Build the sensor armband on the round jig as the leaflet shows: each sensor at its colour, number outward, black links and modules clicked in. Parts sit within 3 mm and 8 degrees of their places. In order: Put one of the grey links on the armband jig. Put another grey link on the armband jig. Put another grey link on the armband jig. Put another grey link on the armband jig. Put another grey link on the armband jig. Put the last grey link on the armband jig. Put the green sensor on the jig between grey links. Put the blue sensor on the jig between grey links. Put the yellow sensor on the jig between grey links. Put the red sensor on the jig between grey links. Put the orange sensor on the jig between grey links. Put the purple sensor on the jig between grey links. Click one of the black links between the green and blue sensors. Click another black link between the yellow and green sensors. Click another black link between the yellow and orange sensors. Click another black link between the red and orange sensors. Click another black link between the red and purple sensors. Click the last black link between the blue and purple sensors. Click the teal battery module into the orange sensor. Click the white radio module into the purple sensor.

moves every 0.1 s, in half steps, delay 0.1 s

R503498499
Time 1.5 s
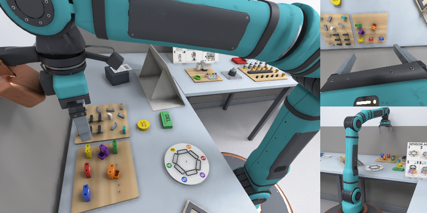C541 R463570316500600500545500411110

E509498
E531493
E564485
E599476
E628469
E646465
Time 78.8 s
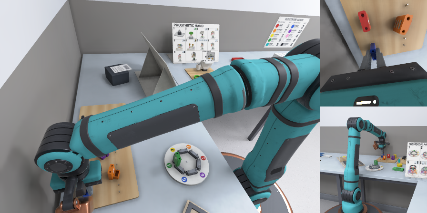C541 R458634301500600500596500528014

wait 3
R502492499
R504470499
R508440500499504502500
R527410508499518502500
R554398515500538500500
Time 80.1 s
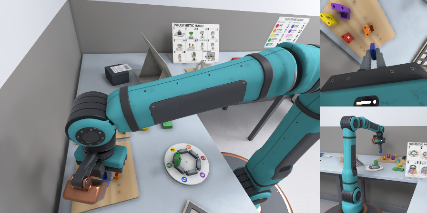C541 R477616306499600499598500478014

R664498548501622497500
R663498548501622497500
R663500547501622499500
R660506546500618500500
R651516542500612500500
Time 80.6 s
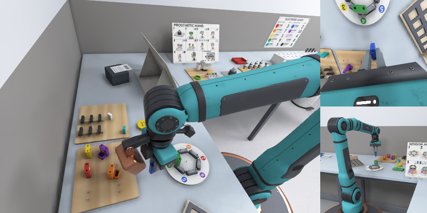C541 R511616317500600500544500410014

R627532536500596500500
R599546530502576498500
R563546518502546498500
R532538510
R511522504500508500500
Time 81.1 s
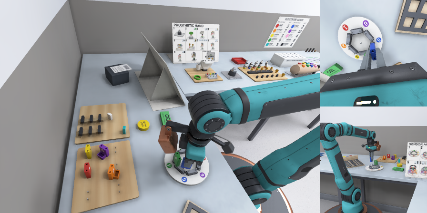C541 R537623324500600500479500402014

hold
hold
hold
R500510502
R500522502
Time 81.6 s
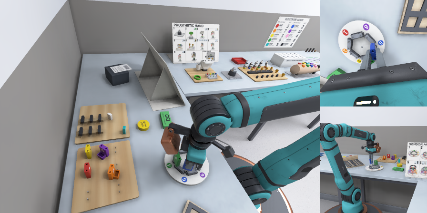C541 R538626324500600500476500403014

R500530502
R502526500
R502516500
hold
hold
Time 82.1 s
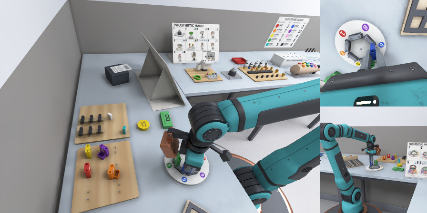C541 R538631324500600500476500403014

R500500502500500500515
R500500502500500500509
R500498502
R502492500
R502470500
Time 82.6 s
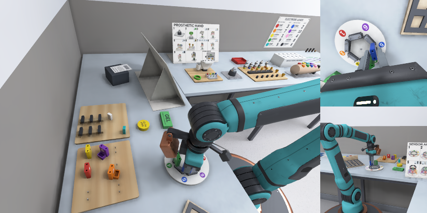C541 R538631324500600500476500403023

R500450500
R490440502500502500500
R474446504500508500500
R435466510500522500500
R394484515500536500500
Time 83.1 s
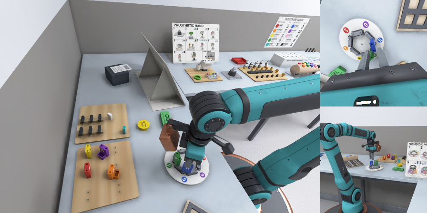C541 R535622324500600500474500404023

R360496520500546500500
R346500521500550500500
R342498524500552500500
R340498524500554500500
R340498524501554502500
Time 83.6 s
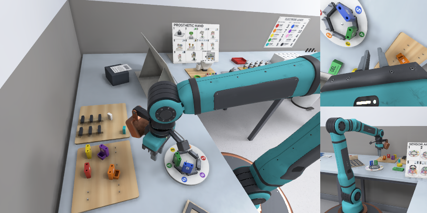C541 R506621329500600500443500418023

R340500523501554502500
R340500522501552501500
R343500522500552500500
R347504522500550500500
R354508520500548503500
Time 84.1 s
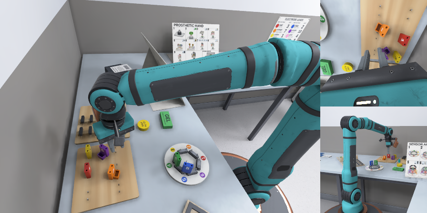C541 R472621333501600500416501446023

R371516517501542503500
R394522514501536503500
R431524508499524502500
R464522506
R487512500
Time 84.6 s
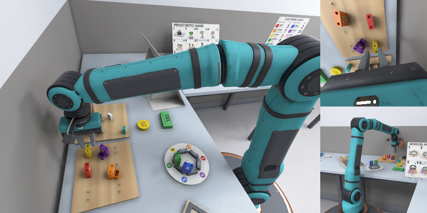C541 R448625337500600500405500470023

R498506499502502501500
hold
hold
R502498501
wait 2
R504514499
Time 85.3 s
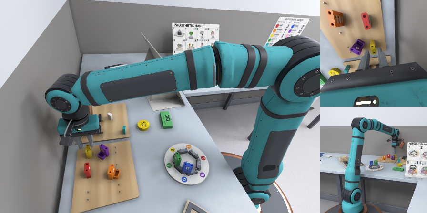C541 R447627337500600500404500472023

R504530499
R504540499
R502532499
R502520499
hold
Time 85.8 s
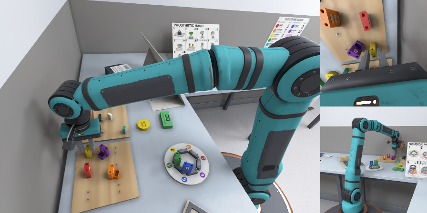C541 R447633337500600500404500472023

R502502501
R502498501500500500477
hold
hold
hold
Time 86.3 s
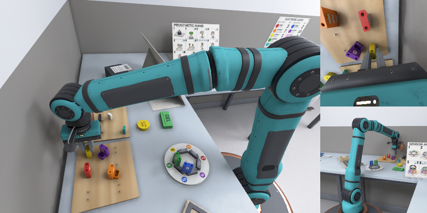C541 R447634337500600500404500472014

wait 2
R502492499
R502472499
R506448500499498502500
R521418500499488502500
R543404502500472500500
R580414504500446500500
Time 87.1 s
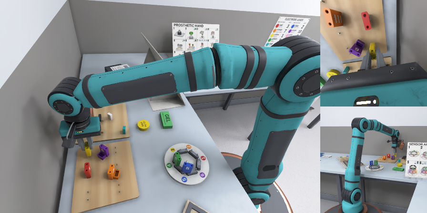C541 R449626337500600500405500468014

R612440509500422500500
R640468511500404500500
R651486510500396500500
R656494510501392498500
R655498510500392500500
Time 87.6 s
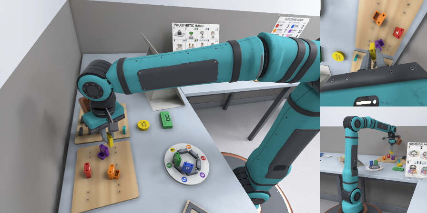C541 R473616339499600500440500420014

R656498511500392500500
R657498511499392498500
R655498511501392498500
R654502511500392498500
R648510511500396500500
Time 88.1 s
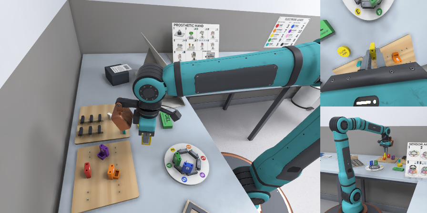C541 R503616341500600500507500400014

R637520510500404500500
R613534509500422500500
R584544507501442498500
R549542504501464498500
R524532503
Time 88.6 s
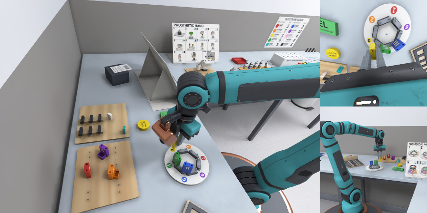C541 R529621343499600500566500425014

R510518501500494500500
R503510500
hold
R501500501
hold
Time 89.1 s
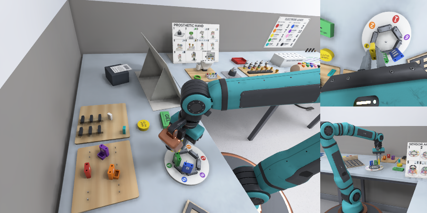C541 R532626343500600500572500431014

hold
R501508499
R501518499
R501526499
R501526501
R501516501
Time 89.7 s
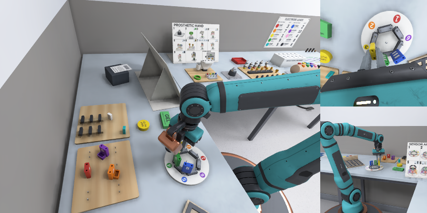C541 R532629343500600500572500431014

hold
hold
hold
R503500500500500500514
R503498500500500500509
hold
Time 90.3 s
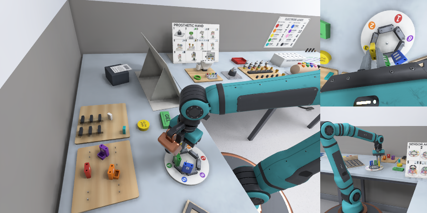C541 R532631343500600500572500431020

R501490501
R501470501
R500448500
R489440497500510500500
R469448491500524500500
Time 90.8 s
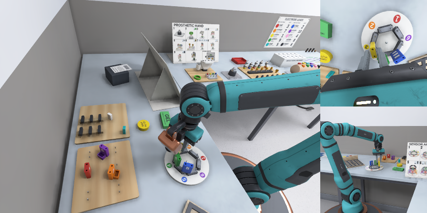C541 R532627343500600500572500431023

R428470478500554500500
R389486467499582499500
R358496457498606499500
R343498453500618500500
R339498451499622502500
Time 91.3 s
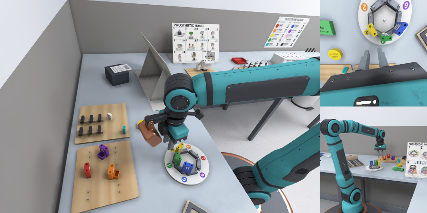C541 R516621338501600500538500408023

R337498450500624502500
R338500450500624502500
R339500449500624502500
R342502450501620502500
R347506452501616502500
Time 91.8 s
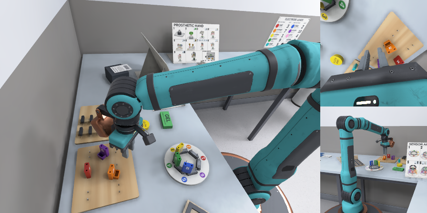C541 R482621328501600500451500413023

R365514458498604501500
R388522464499586502500
R428526476499558502500
R462524487499532502500
R487516495
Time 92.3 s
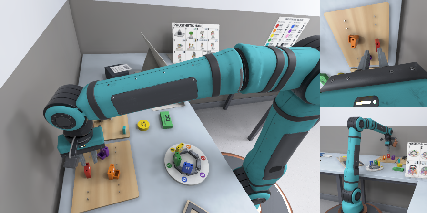C541 R454624320501600500406500466023

R498508499
R500502500
R501500498502500501500
hold
hold
